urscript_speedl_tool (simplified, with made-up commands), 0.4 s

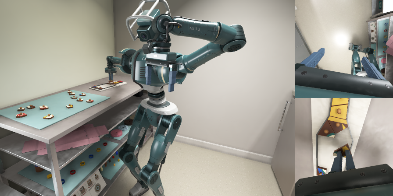R -370 394 1729, 0 100 -1, 99 0 -16, 11. L 48 156 614, 0 100 0, -65 0 76, 110. Base. Camera 1335, 1 32 95, 100 -3 0

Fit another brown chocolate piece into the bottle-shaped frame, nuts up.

right: speedl(in_tool([0.083, 0.025, 0.032, -0.02, 0.00, 0.05]), a=5)
right: rq_move(232)
left: speedl(in_tool([0.000, 0.000, 0.000, 0.00, 0.00, 0.00]), a=5)
left: rq_move(0)
set_base([0.000, 0.000, 0.000])
